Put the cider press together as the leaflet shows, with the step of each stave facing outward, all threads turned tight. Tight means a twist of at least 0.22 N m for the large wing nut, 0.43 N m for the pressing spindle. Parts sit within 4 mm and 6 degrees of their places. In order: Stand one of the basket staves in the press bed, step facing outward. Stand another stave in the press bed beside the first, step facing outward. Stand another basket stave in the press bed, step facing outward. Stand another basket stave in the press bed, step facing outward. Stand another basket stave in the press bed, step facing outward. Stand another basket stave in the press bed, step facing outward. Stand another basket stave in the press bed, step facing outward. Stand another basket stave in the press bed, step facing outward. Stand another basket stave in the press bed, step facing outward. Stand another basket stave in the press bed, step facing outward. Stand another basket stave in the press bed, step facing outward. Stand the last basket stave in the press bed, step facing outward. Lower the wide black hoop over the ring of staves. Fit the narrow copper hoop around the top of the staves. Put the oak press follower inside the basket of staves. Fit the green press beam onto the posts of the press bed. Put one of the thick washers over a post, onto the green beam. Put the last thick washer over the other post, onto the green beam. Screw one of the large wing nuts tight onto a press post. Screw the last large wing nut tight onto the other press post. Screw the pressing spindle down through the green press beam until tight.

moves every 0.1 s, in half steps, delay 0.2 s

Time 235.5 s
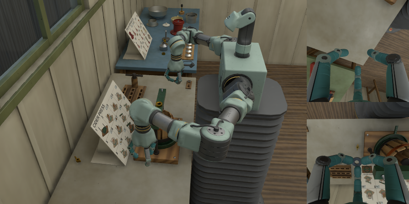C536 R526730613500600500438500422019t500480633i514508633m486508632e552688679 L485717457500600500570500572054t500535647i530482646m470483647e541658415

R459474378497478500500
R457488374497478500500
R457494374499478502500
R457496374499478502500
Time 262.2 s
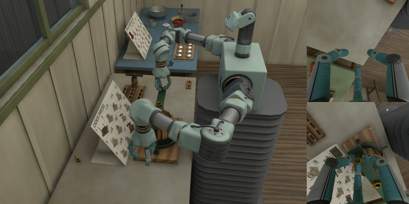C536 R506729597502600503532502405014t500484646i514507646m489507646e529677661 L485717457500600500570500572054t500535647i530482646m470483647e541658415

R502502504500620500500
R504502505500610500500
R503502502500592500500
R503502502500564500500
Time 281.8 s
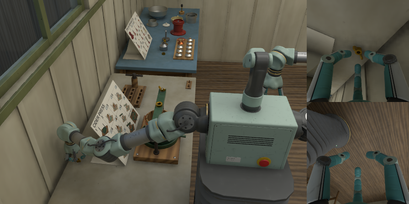C536 R633715542499600498589502545048t500468646i528516647m472516647e696648511 L391790528497597524433516428037t500527646i523487647m477487646e446718470

Lt500496500i495502500m504503500
Lt500496500i495503500m504503500
Lt500496501i496503500m504503500
Lt500496500i495503500m504502500
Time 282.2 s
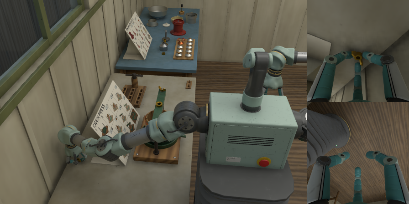C536 R633715542498600498589502545048t500468646i528516647m472516647e696648511 L390794528497597524433516428027t500522646i518489647m481489647e447720472

Lt500496500i495503500m504502500
Lt500501500i500500499m504502500
Lt500501500m504503500
Lm505503500
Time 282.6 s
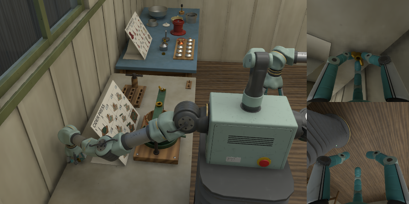C536 R633715542498600498589502545048t500468646i528516647m472516647e696648511 L390794528497597524433516428018t500518647i514491648m486492647e447720472

Lt500495498i492505497m505503497
L502498497t500489496i486509494m510506493
Lt500487494i484510492m512507491
Lt500491496i488508494m509505494
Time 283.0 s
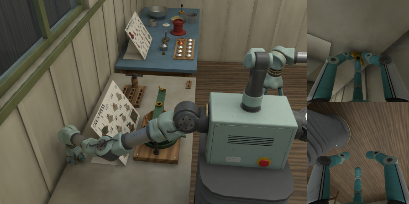C536 R633715542498600498589502545048t500468646i528516647m472516647e696648511 L391794528497597524433516428016t500518646i514492646m488493647e447720472

L502494497t500489495i486510492m509505495
L503478495t500488494i486512490m509505495
L505456489i485513490m510505494
L514436470i487514490m511505494
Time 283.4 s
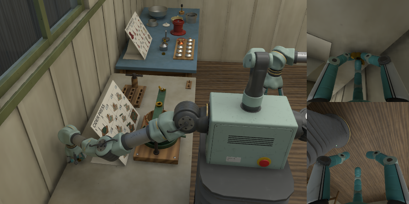C536 R633715542498600498589502545048t500468646i528516647m472516647e696648511 L391794528497597524433516428012t500517646i511491646m491495644e447720472

L525428447i487514491
L537428426500502500500e502488389
L540430416e510490389
L538438419t500487494i487515490m510504494
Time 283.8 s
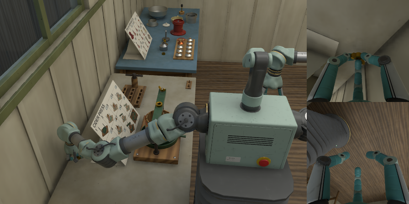C536 R633715542499600498589502545048t500468646i528516647m472516647e696648511 L393784522497597524433516428011t500517646i511491646m491496645e445718462

L532448430
L522466455
Lt500488494i487516490m510504495
L505494493500500500500
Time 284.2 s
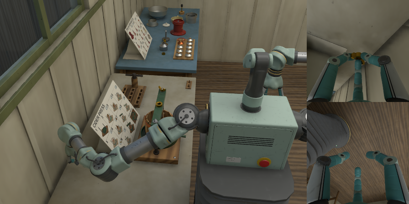C536 R633715542498600498589502545048t500468646i528516647m472516647e696649511 L399773509497597524432516428011t500517646i511491646m491496645e447716443

hold
hold
L501462498500502500500i487517489m509503495
L504426498
